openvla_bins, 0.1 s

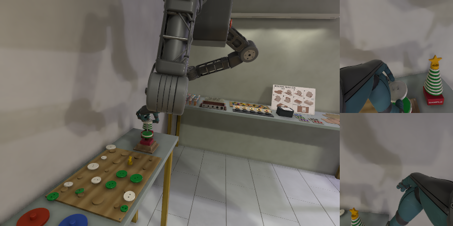R -44 -145 1164, -49 85 -17, -84 -42 34, 96, tips 15 -12 123, 21 106 124, 4 106 125, -13 107 122. L -118 45 943, -13 76 64, 98 19 -2, 31, tips 15 -15 110, 16 -78 109, 7 -45 64, -10 -43 57. Base. Camera 479, 7 -95 -30

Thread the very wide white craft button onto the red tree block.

128 128 128 128 128 128 255 128 128 128 128 128 128 128 128 128 128 128 128 127 142 132 128 128 128 42 128 128 128 128 128 128 128 128 128 128 128 128 128 128 128
